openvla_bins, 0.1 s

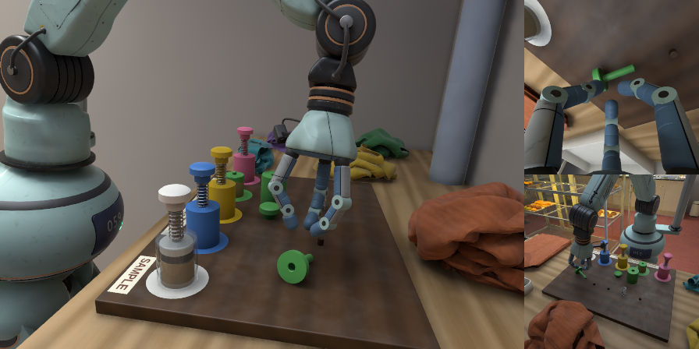R 61 66 474, -18 98 8, 97 17 15, 21, tips 0 -19 145, 15 9 145, -16 9 145. Base. Camera 297, 4 -95 -31

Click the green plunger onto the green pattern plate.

128 128 129 126 113 130 50 128 128 128 128 128 128 128 128 128 128 128 128
